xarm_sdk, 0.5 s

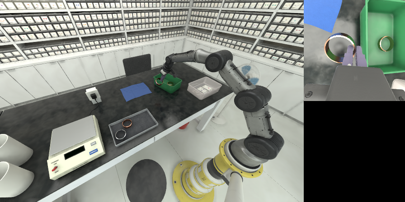R 675 3 941, 44 -8 -89, 14 -98 16, 6. Camera 71 458 1410, 62 -36 -69, -51 -86 0
arm.set_servo_cartesian([675.1, 2.7, 940.7, 170.0, -24.8, 12.3])
arm.set_gripper_position(62)

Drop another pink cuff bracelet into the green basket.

arm.set_servo_cartesian([750.0, -91.0, 939.5, 165.3, -31.4, 17.8])
arm.set_gripper_position(0)
